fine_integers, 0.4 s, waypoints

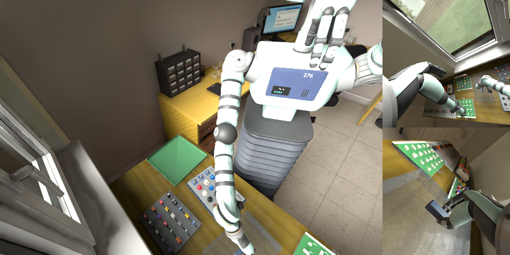R 589 -82 79, 0 0 -100, 59 81 0, 11, tips 13 26 104, 17 49 105, 3 49 105. L 399 -78 740, 0 0 -100, -100 0 0, 81, tips 13 10 103, 18 -89 104, 3 -90 105. Base. Camera 777 -187 875, -67 -25 -70, -30 95 -5
58934,-8242,7921,-9753,-29835,49,1094,1272,2553,10425,1700,4891,10501,290,4923,10486,39936,-7841,73974,22214,-22181,-41,8060,1276,1033,10331,1780,-8902,10426,344,-8951,10525,0,0,0

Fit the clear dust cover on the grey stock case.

58880,-8279,8353,-9768,-29833,55,0,1457,4115,9893,1670,3890,10123,348,4411,10258,39912,-7866,73980,22216,-22184,-28,8060,1276,1033,10331,1780,-8902,10426,344,-8951,10525,-6,8,1
